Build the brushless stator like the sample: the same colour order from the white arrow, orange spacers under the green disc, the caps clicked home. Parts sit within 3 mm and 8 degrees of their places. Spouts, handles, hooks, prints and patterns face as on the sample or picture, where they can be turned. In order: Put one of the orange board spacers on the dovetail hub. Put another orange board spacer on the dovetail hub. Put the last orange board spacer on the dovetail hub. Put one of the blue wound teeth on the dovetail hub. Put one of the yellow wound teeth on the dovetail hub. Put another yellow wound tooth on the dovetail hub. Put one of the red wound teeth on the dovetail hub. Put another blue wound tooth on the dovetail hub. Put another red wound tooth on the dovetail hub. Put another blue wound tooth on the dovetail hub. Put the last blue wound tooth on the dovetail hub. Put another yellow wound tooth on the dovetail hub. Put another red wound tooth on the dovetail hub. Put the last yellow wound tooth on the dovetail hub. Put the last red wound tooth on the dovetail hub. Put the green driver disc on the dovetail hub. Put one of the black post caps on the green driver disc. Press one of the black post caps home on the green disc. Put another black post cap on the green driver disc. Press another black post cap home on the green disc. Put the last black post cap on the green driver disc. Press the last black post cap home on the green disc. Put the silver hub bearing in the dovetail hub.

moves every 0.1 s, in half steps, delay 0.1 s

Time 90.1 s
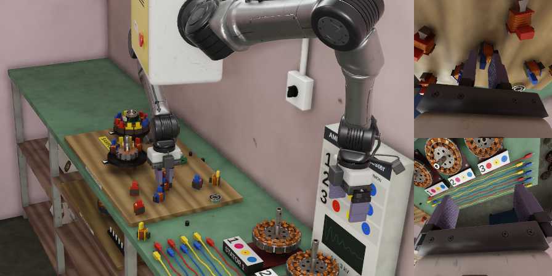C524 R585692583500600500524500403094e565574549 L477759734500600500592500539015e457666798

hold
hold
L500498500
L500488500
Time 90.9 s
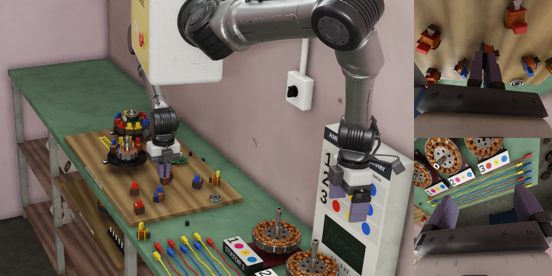C524 R585692583500600500524500403094e565574549 L475751736500600500593500537008e456661802

L446436542500514500500
L438436552500518500500
L432438553500518500500
L430438555500518500500
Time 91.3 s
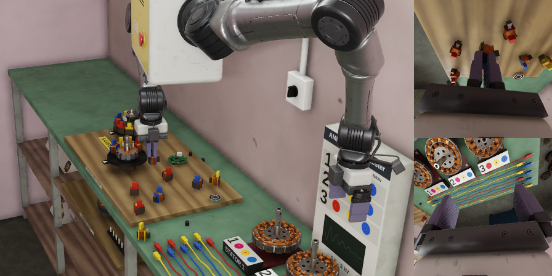C524 R585692583500600500524500403094e565574549 L462737746500600500597500525008e453644812

L432442555500518500500
L432454555500518500500
L432468553500518500500
L432484555500520502500
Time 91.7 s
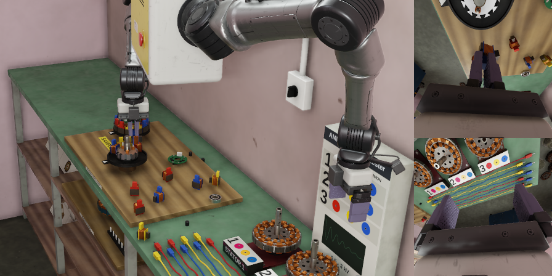C524 R585692583500600500524500403094e565574549 L447727758501600500599499512008e452627819

L432496553500520502500
L434500553500518500500
L440502548500516500500
L457512534502512500500
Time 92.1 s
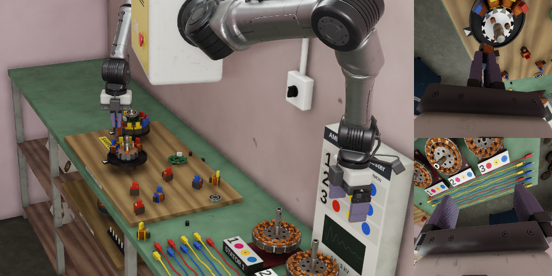C524 R585692583500600500524500403094e565574549 L433727769500600499600500498008e452620820

L475526521502506500500
L488544508500502500500
L498556504
L502548500
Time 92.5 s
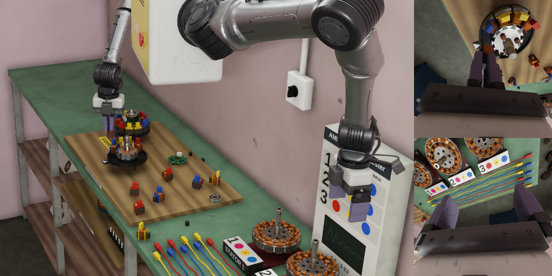C524 R585692583500600500524500403094e565574549 L430736772500600500600500495008e450625819

L502532500
L500516500
hold
hold
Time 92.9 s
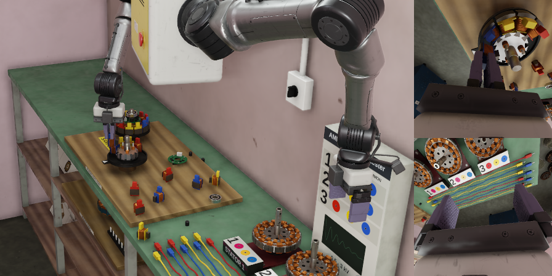C524 R585692583500600500524500403094e565574549 L430740772500600500600500495008e449629817

hold
L500500498
L498502498
L498506498
L498508498
L500510500
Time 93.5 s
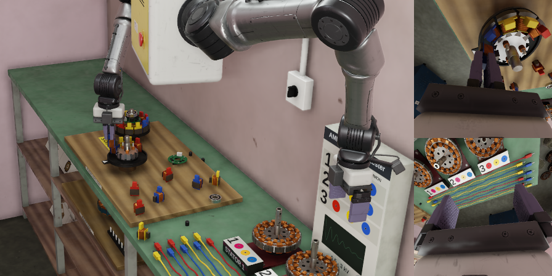C524 R585692583500600500524500403094e565574549 L430741772500600500600500495008e449630817

L500510500
L500512500
L500512500
L500510500
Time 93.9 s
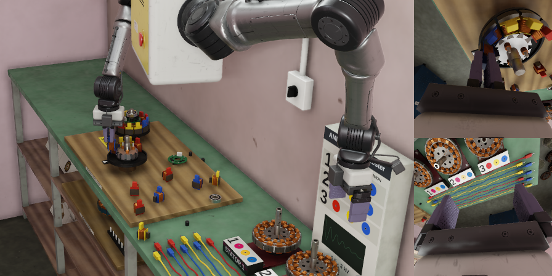C524 R585692583500600500524500403094e565574549 L430743771500600500600500495008e448632816

L500510500
L500510500
L500512500
L500512500
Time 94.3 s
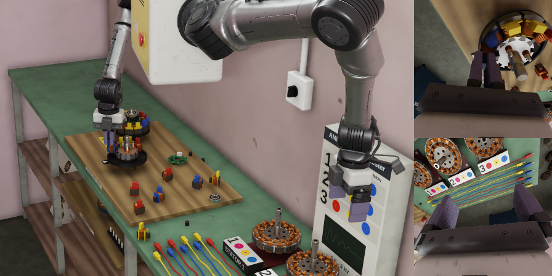C524 R585692583500600500524500403094e565574549 L430746771500600500600500495008e448633815

L500512500
L500514500
L500516500
L500516500
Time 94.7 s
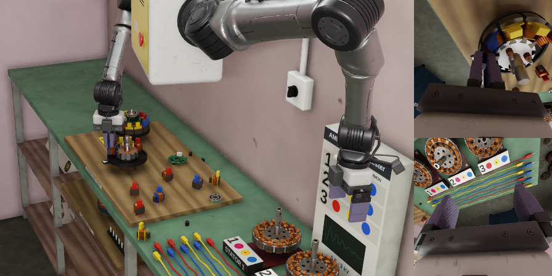C524 R585692583500600500524500403094e565574549 L430748772501600500600499495008e448635815

L500516500
L500514500
L500510500
L502506500
